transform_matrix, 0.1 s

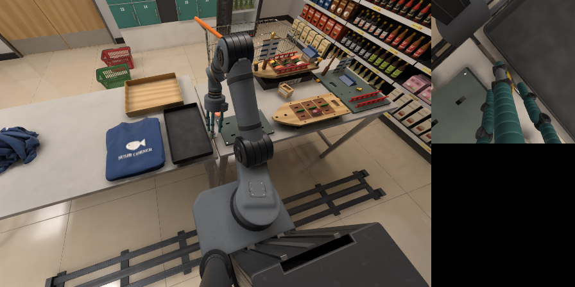R 489 8 43, -31 14 -94, -2 99 15, 54. Base. Camera 5 149 727, 50 -16 -85, -30 -95 0
matrix: -0.950 -0.021 -0.312 0.489 -0.067 0.988 0.136 0.008 0.306 0.150 -0.940 0.043; gripper: 0.054
base: 0.000 0.000 0.000

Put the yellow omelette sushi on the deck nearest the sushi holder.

matrix: -0.942 -0.062 -0.329 0.490 -0.115 0.983 0.143 0.006 0.315 0.172 -0.933 0.025
